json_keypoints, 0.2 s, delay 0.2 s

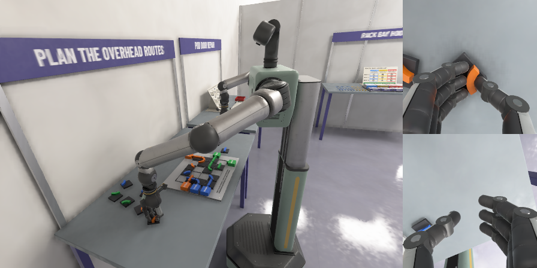R 278 -457 963, -4 -4 -100, -62 -78 5, 26, tips 0 -23 145, 23 21 146, 0 21 146, -23 21 146. L 592 399 849, 3 -2 -100, -86 51 -4, 9, tips 0 15 145, 23 -11 147, 0 -12 148, -23 -9 147. Base. Camera 253 1017 1550, 14 -90 -41, -99 -13 -6
{"right": {"points": [281.9, -452.7, 1083.1, 291.9, -439.5, 962.1, 263.4, -475.4, 964.5], "thumb": [0.0, -22.9, 145.0], "index": [23.0, 21.2, 146.2], "middle": [0.0, 20.7, 146.5], "ring": [-23.0, 20.8, 146.1]}, "left": {"points": [587.7, 401.3, 968.7, 579.2, 406.8, 848.3, 604.2, 391.8, 849.3], "thumb": [0.0, 15.1, 145.3], "index": [23.0, -10.9, 146.6], "middle": [0.0, -11.8, 147.9], "ring": [-23.0, -8.6, 147.1]}, "base": [0.0, 0.0, 0.000]}

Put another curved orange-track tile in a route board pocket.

{"right": {"points": [282.7, -452.6, 1082.9, 292.7, -439.4, 961.8, 264.0, -475.4, 964.3], "thumb": [0.0, -22.8, 145.0], "index": [23.0, 21.3, 146.2], "middle": [0.0, 20.6, 146.5], "ring": [-23.0, 20.9, 146.1]}, "left": {"points": [587.6, 401.3, 966.3, 583.1, 404.3, 846.0, 600.2, 394.0, 846.7], "thumb": [0.0, 10.3, 143.0], "index": [23.0, -6.1, 145.6], "middle": [0.0, -7.1, 145.3], "ring": [-23.0, -2.5, 145.2]}}
